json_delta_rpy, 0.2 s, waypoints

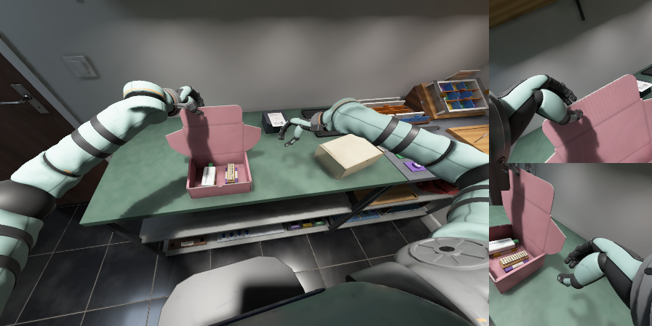R 480 -263 204, -1 44 -90, 98 17 8, 22, tips 13 22 104, 18 57 105, 4 56 105. L 589 1 298, 29 -46 -84, -92 10 -38, 18, tips 13 -24 104, 17 -55 105, 3 -54 105. Base. Head -14 47. Camera 100 -20 592, 62 -16 -77, -24 -97 1

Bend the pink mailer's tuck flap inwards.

{"right": {"position": {"x": 12.9, "y": -1.2, "z": -2.9}, "rotation": {"roll": 7.1, "pitch": -0.3, "yaw": -5.5}, "thumb": {"thumb_x": 0.1, "thumb_y": -0.3, "thumb_z": 0.1}, "index": {"index_x": 0.0, "index_y": 0.2, "index_z": 0.0}, "middle": {"middle_x": 0.0, "middle_y": 0.1, "middle_z": 0.1}}, "left": {"position": {"x": -0.7, "y": -0.6, "z": -5.6}, "rotation": {"roll": 0.3, "pitch": 0.3, "yaw": 0.0}, "grip": 0.13, "thumb": {"thumb_x": 0.0, "thumb_y": -4.0, "thumb_z": 0.0}, "index": {"index_x": 0.0, "index_y": 4.0, "index_z": 0.0}, "middle": {"middle_x": 0.0, "middle_y": 5.0, "middle_z": 0.0}}, "base": {"forward": 0.1, "left": 0.7, "turn_left": 0.0}}
